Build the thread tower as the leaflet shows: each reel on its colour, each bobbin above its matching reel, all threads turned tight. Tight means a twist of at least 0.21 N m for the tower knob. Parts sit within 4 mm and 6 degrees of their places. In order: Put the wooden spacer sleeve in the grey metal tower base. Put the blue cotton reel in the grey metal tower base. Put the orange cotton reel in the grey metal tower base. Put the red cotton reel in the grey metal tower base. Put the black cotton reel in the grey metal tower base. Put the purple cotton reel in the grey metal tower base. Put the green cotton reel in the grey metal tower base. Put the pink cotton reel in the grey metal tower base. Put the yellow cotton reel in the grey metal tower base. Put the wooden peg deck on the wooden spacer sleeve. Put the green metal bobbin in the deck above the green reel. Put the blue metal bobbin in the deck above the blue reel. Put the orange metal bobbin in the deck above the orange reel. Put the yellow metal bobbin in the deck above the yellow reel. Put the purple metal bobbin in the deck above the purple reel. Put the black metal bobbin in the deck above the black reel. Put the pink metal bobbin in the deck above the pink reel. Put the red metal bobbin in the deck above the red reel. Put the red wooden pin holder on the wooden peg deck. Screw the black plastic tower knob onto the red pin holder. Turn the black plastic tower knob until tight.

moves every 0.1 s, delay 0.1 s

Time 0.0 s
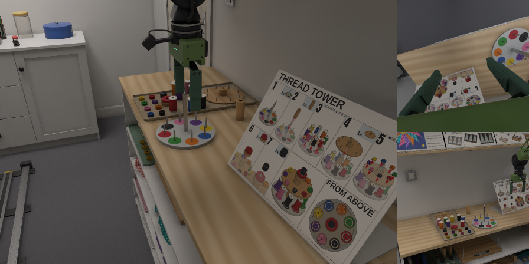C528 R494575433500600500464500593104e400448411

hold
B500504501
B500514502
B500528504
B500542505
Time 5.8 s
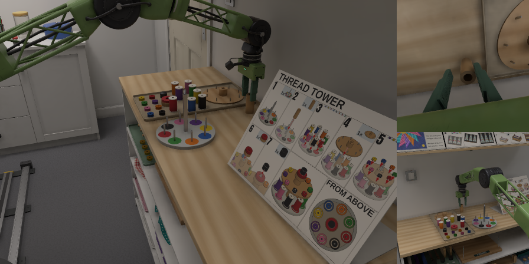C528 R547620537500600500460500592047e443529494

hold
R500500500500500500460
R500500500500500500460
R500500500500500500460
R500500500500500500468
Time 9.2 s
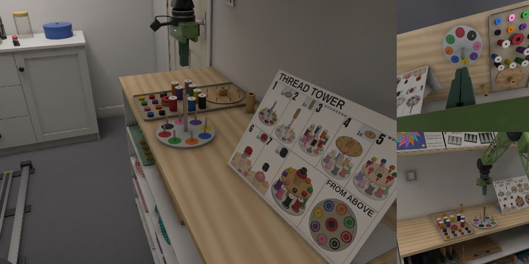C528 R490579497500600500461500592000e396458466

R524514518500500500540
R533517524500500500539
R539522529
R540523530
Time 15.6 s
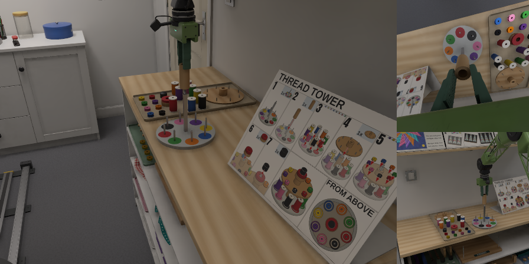C528 R490579497500600500460500592030e395457466

R500512500
R500510500
R500511500
R500513500
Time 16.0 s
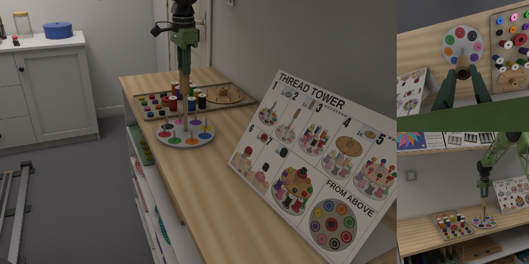C528 R490584497500600500460500592030e397459467

R500522500
R500531500
R500538500
R500539500
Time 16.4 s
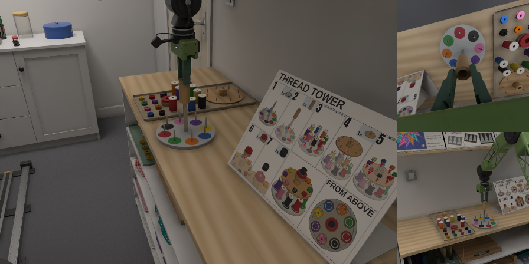C528 R490595497500600500460500592030e402464468

R500539500
R500537500
R500530500
R500523500
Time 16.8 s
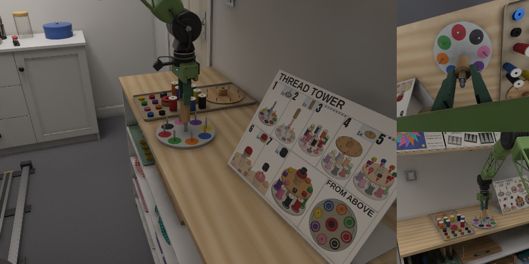C528 R490611497500600500460500592029e409470471

R500515500
R500510500
hold
R499501500
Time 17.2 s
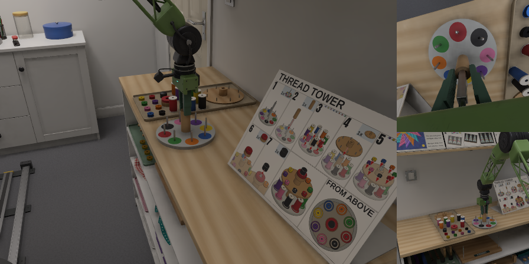C528 R490618497500600500460500592029e412473471

hold
R500500500
hold
hold
R500500500500500500517
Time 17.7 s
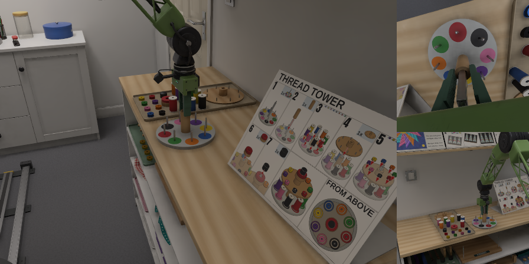C528 R490618497500600500460500592029e412473471

hold
hold
hold
hold
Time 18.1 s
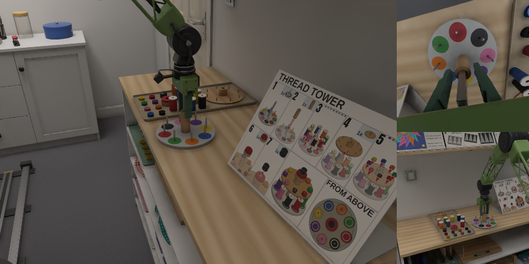C528 R490618497500600500460500592046e412473471

hold
R500496500
R500489500
R500477500
R500464501
R500456504
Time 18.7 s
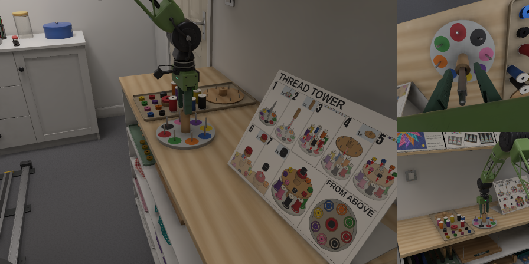C528 R490610497500600500460500592046e407468470

R501454508
R502464514
R502478520
R503492529
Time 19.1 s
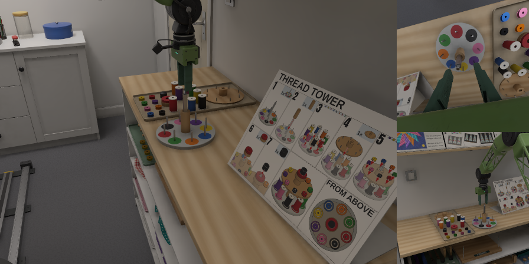C528 R490593502500600500460500592046e401463471

R504499540
R505501548
R505502552
R505502549
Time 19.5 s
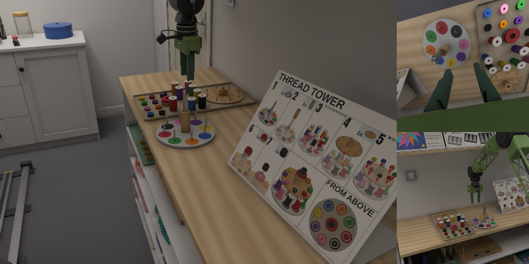C528 R492592520500600500461500592046e403468482

R504503543
R503510533
R502523523
R502536515
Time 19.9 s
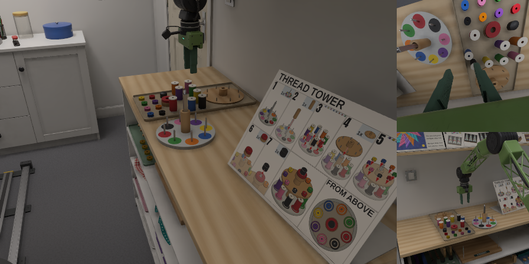C528 R493595537500600500460500592046e406475491

R501543508
R501541504
R500533502
R500520501
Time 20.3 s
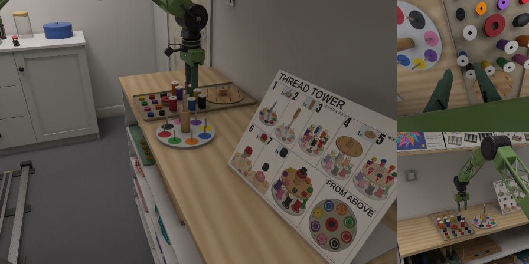C528 R494613540500600500460500592046e411483496

R500511500
R500505500
R500501500
hold
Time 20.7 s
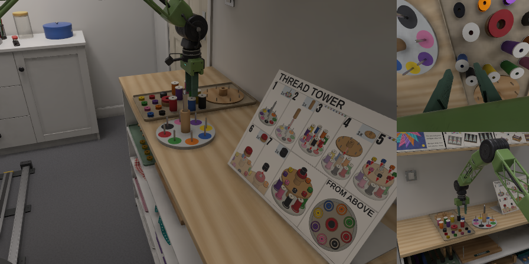C528 R494617540500600500460500592046e413485496

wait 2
R500505499
R499511499
R499517499
R500519499
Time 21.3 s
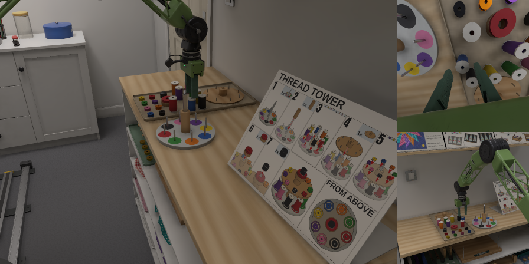C528 R494620540500600500460500592046e414486497

R500516500
R500510500
R500504500
hold
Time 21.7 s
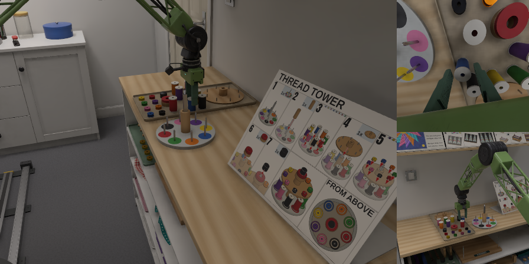C528 R494626540500600500460500592046e416489498

R500500500
R500499500500500500460
R500500500500500500460
R500500500500500500460
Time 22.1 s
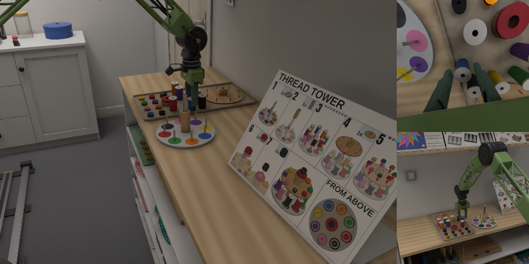C528 R494626540500600500460500592043e416489498

R500500500500500500463
hold
hold
R500496500
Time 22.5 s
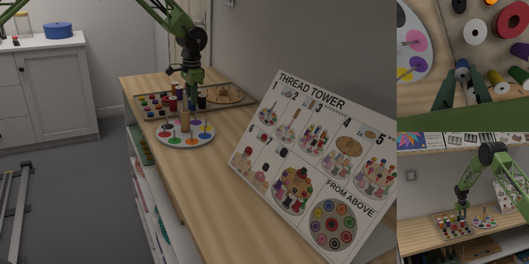C528 R494626540500600500460500592030e416489498

R500490499
R502483493
R507479484
R512478473
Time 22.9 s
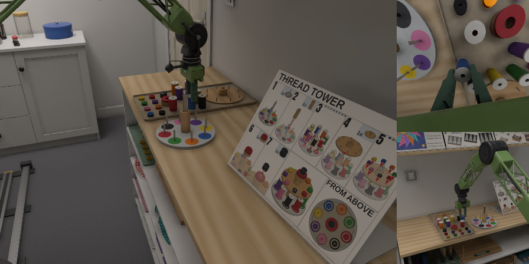C528 R495621538500600500460500592030e414485495

R515480462
R516483456
R517487453
R516490451
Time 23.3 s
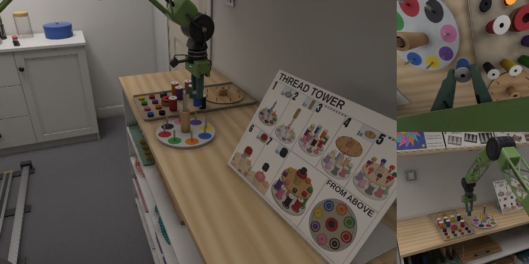C528 R501613521500600500460500592030e416481483

R513491450
R510493450
R506495452
R502498460
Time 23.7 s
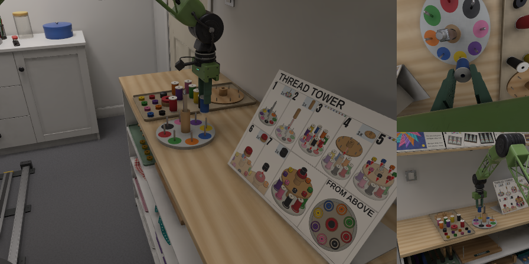C528 R506609499500600500460500592030e417478470

R498503473
R497506486
R499506495
R500504499
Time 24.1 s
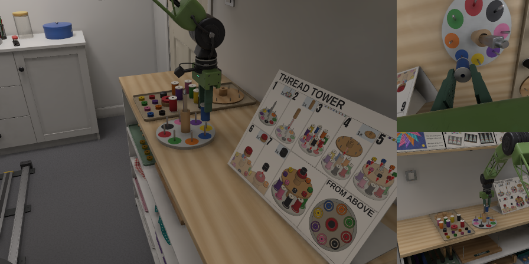C528 R506611489500600500460500592030e418477466

R500502500
hold
hold
hold
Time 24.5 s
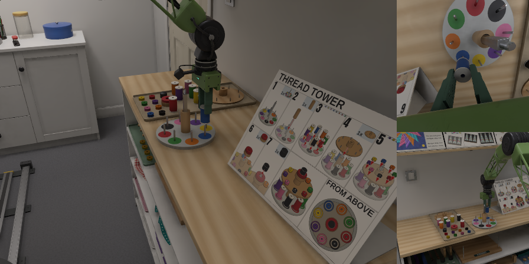C528 R506612489500600500460500592030e418477466

R500504500
R500508500
R500509500
R500508500
R500511500
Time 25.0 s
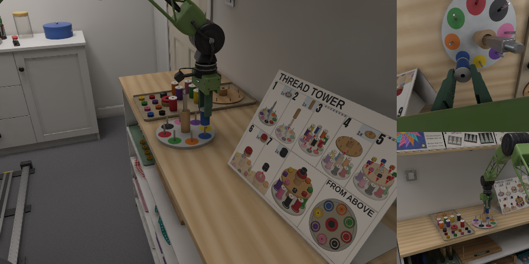C528 R506614489500600500460500592030e419479466

R500516500
R500518500
R500517500
R500513500
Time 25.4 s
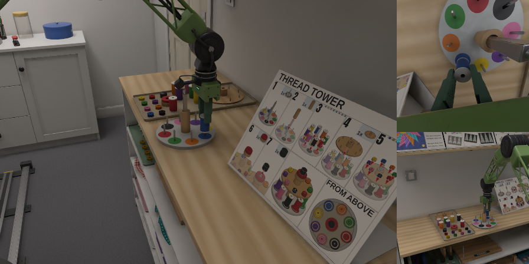C528 R506621489500600500460500592030e422482467

R500508500
R500504500
hold
hold
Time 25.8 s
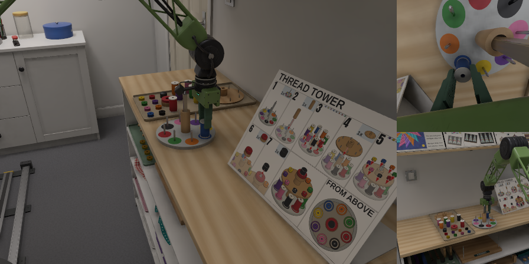C528 R506624489500600500460500592030e423483467

R500500500500500500514
hold
hold
hold
